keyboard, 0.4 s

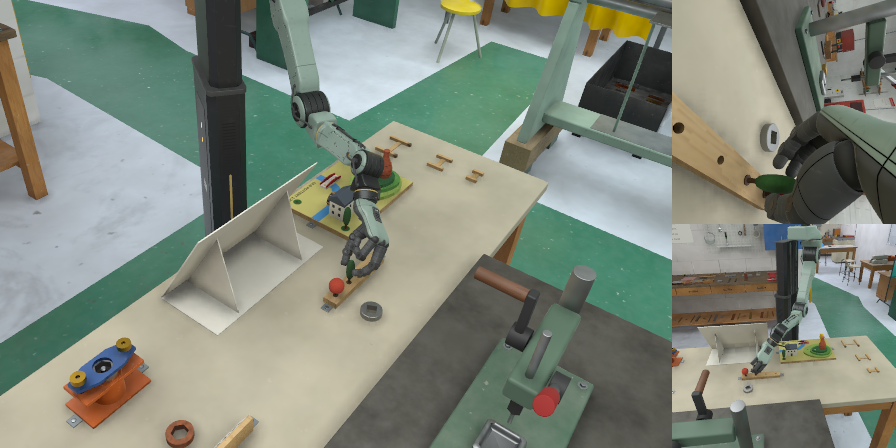R 124 1046 1161, -49 77 -41, 64 0 -77, 31, tips 20 32 148, 31 81 150, 8 82 150, -13 48 79. Base. Camera 1121, 5 62 78, 100 -8 0

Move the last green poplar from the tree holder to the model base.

> a1 f2 x1 thumb 0 3 0 index 0 -3 0 middle 0 -2 0
